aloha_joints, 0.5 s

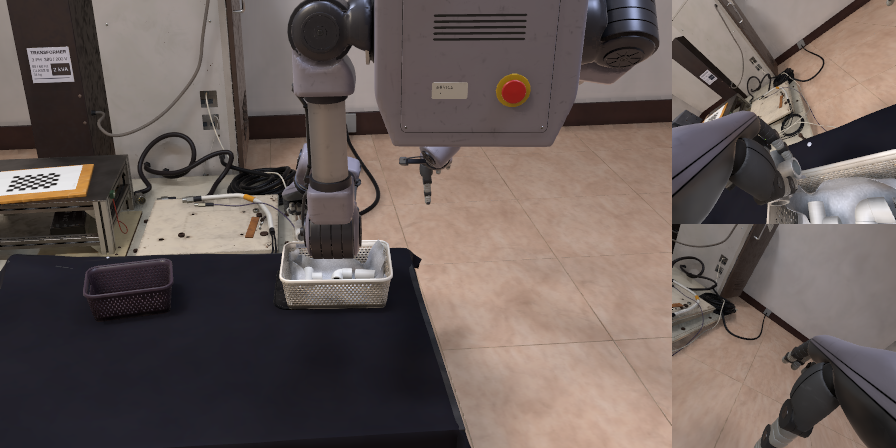R joints 46 -17 21 130 22 -134, 692 20 428, 27 0 -96, 96 0 27, 96, tips 15 -12 123, 26 105 124, 5 106 125, -16 106 122, -40 102 103. L joints -6 -1 99 -17 -60 27, 447 302 427, 0 0 -100, -92 -39 0, 10, tips 13 -29 125, 22 -63 126, 5 -44 68, -12 -42 60, -27 -38 54. Torso joints 142. Base. Camera -1149 119 1210, 90 7 -44, 7 -100 -2
[-0.099, -0.023, 1.725, -0.296, -1.039, 0.464, 0.10, 0.013, -0.029, 0.125, 0.022, -0.063, 0.126, 0.005, -0.044, 0.068, -0.012, -0.042, 0.060, -0.027, -0.038, 0.054, 0.810, -0.292, 0.372, 2.272, 0.380, -2.340, 1.00, 0.015, -0.012, 0.123, 0.026, 0.105, 0.124, 0.005, 0.106, 0.125, -0.016, 0.106, 0.122, -0.040, 0.102, 0.103, 0.142, 0.000, 0.000, 0.000]

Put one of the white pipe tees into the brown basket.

[-0.211, 0.290, 1.774, -0.182, -1.094, 0.838, 0.00, 0.015, -0.039, 0.123, 0.021, -0.054, 0.123, 0.005, -0.044, 0.067, -0.011, -0.042, 0.060, -0.027, -0.039, 0.054, 0.809, -0.292, 0.372, 2.270, 0.381, -2.339, 1.00, 0.015, -0.012, 0.123, 0.026, 0.105, 0.124, 0.005, 0.106, 0.125, -0.016, 0.106, 0.122, -0.040, 0.102, 0.103, 0.142, 0.000, 0.000, 0.000]
